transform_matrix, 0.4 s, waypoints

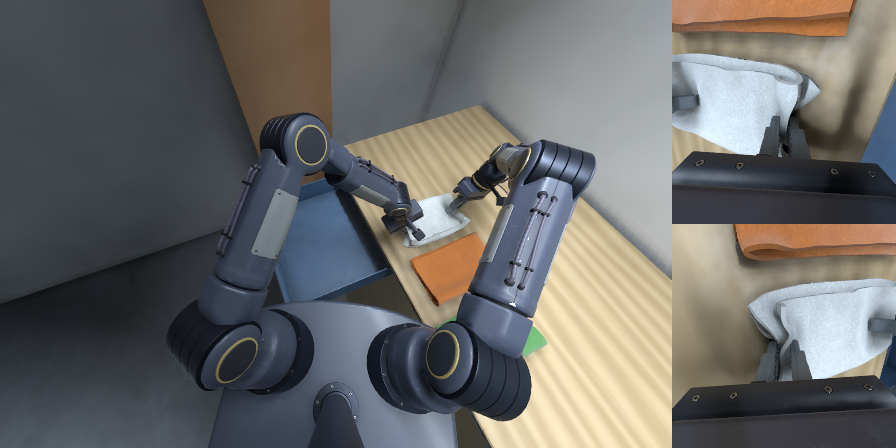R 546 -337 828, -18 34 -92, -44 81 39, 14. L 463 -182 828, 18 -34 -92, -44 81 -39, 10. Base. Head 6 60. Camera 40 5 1555, 49 5 -87, 10 -100 0
right matrix: -0.881 -0.437 -0.181 0.546 -0.473 0.812 0.342 -0.337 -0.002 0.387 -0.922 0.828; gripper: 0.014
left matrix: -0.882 -0.436 0.182 0.463 -0.472 0.813 -0.341 -0.182 0.001 -0.387 -0.922 0.828; gripper: 0.010
base: 0.000 0.000 0.000
head: 0.100 1.050

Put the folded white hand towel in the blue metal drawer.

right matrix: -0.919 -0.363 -0.157 0.539 -0.395 0.844 0.363 -0.314 0.001 0.396 -0.918 0.880; gripper: 0.008
left matrix: -0.919 -0.362 0.154 0.473 -0.394 0.847 -0.357 -0.160 -0.001 -0.389 -0.921 0.880; gripper: 0.005
head: 0.102 1.050
